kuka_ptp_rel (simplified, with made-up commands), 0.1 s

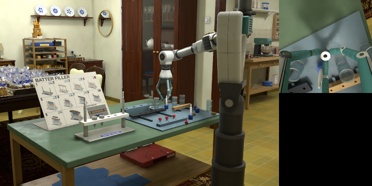R joints 68 63 -84 39 -86 74 -35, 540 -644 60, 0 0 -100, -98 -18 0, 22, tips 0 -17 199, 14 8 199, -16 9 199. Torso joints 460. Base. Camera -200 1322 507, 42 -89 -19, -90 -43 0

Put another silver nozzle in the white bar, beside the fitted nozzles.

PTP_REL {A1 0.12, A2 0.10, A3 0.00, A4 0.13, A5 -0.05, A6 0.11, A7 0.04}
GRIP(6.7)
